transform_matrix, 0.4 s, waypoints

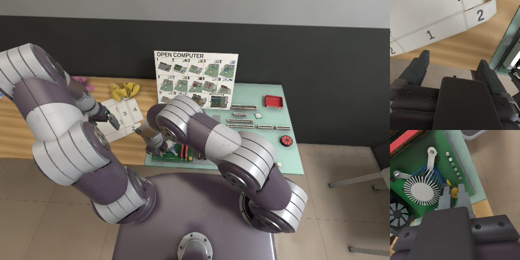R 296 186 45, 0 -1 -100, -95 30 0, 15. L 369 425 152, 1 0 -100, 0 -100 0, 94. Base. Camera 7 6 808, 48 2 -88, 5 -100 0
right matrix: -0.305 -0.952 -0.003 0.296 -0.952 0.305 -0.007 0.186 0.007 0.001 -1.000 0.045; gripper: 0.015
left matrix: 1.000 0.000 0.006 0.369 0.000 -1.000 0.003 0.425 0.006 -0.003 -1.000 0.152; gripper: 0.094
base: 0.000 0.000 0.000

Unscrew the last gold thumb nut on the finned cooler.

right matrix: 0.499 -0.866 0.002 0.296 -0.866 -0.499 -0.008 0.186 0.008 0.003 -1.000 0.044; gripper: 0.000
left matrix: 1.000 0.000 0.006 0.369 0.000 -1.000 0.004 0.426 0.006 -0.004 -1.000 0.152
